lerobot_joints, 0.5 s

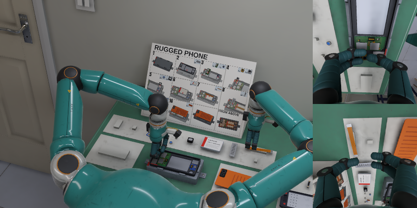R joints 119 74 -77 94 102 -92 -135, 554 -247 76, 0 1 -100, -100 -3 0, 25, tips 0 -21 130, 12 20 131, -12 21 131. L joints 136 58 -94 119 -74 75 -95, 419 66 49, 1 0 -100, -100 2 -1, 3, tips 0 12 130, 12 -5 130, -12 -11 131. Torso joints 351. Base. Camera -754 -376 1331, 72 27 -64, 34 -94 -2
{"right_j1.pos": 118.7, "right_j2.pos": 73.7, "right_j3.pos": -77.2, "right_j4.pos": 93.7, "right_j5.pos": 101.9, "right_j6.pos": -92.1, "right_j7.pos": -134.7, "right_grip.pos": 20, "right_thumb_x.pos": 0.0, "right_thumb_y.pos": -21.3, "right_thumb_z.pos": 129.8, "right_index_x.pos": 11.5, "right_index_y.pos": 20.3, "right_index_z.pos": 130.6, "right_middle_x.pos": -11.5, "right_middle_y.pos": 20.7, "right_middle_z.pos": 131.1, "left_j1.pos": 136.2, "left_j2.pos": 57.6, "left_j3.pos": -93.6, "left_j4.pos": 119.0, "left_j5.pos": -73.9, "left_j6.pos": 75.3, "left_j7.pos": -94.6, "left_grip.pos": 2, "left_thumb_x.pos": 0.0, "left_thumb_y.pos": 11.8, "left_thumb_z.pos": 129.8, "left_index_x.pos": 11.5, "left_index_y.pos": -5.0, "left_index_z.pos": 129.8, "left_middle_x.pos": -11.5, "left_middle_y.pos": -11.1, "left_middle_z.pos": 131.0, "t1.pos": 350.7, "forward.pos": 0.0, "left.pos": 0.0, "turn_left.pos": 0.0}

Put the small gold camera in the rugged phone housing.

{"right_j1.pos": 118.6, "right_j2.pos": 73.7, "right_j3.pos": -77.2, "right_j4.pos": 93.7, "right_j5.pos": 101.9, "right_j6.pos": -92.1, "right_j7.pos": -134.7, "right_grip.pos": 20, "right_thumb_x.pos": 0.0, "right_thumb_y.pos": -21.5, "right_thumb_z.pos": 129.8, "right_index_x.pos": 11.5, "right_index_y.pos": 20.4, "right_index_z.pos": 130.5, "right_middle_x.pos": -11.5, "right_middle_y.pos": 20.8, "right_middle_z.pos": 131.0, "left_j1.pos": 134.5, "left_j2.pos": 57.2, "left_j3.pos": -93.2, "left_j4.pos": 119.5, "left_j5.pos": -75.8, "left_j6.pos": 75.1, "left_j7.pos": -100.9, "left_grip.pos": 0, "left_thumb_x.pos": 0.0, "left_thumb_y.pos": 9.0, "left_thumb_z.pos": 128.4, "left_index_x.pos": 11.5, "left_index_y.pos": -4.9, "left_index_z.pos": 129.8, "left_middle_x.pos": -11.5, "left_middle_y.pos": -7.3, "left_middle_z.pos": 129.0, "t1.pos": 350.7, "forward.pos": -0.1, "left.pos": 0.1, "turn_left.pos": 0.0}
